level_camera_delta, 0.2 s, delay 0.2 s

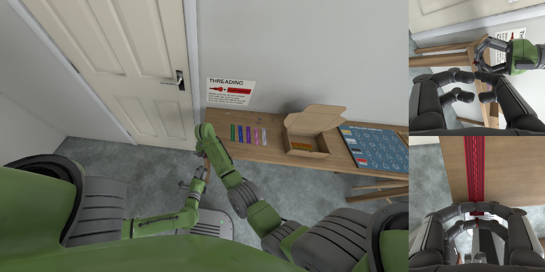R 3 753 361, 1 100 4, 98 0 -17, 0, tips 18 -8 130, 18 5 130, -18 9 131, -18 -9 131. L -14 725 266, 21 26 94, 22 -95 22, 0, tips 0 0 146, 18 -11 108, -18 -11 109, -18 12 109. Base. Camera 753, 0 84 55, 100 0 0

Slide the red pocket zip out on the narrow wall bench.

R502501504t500501499i500497499m500495498r500505498 L500500500t500499500i500500500m500500500r500500500 B500500500
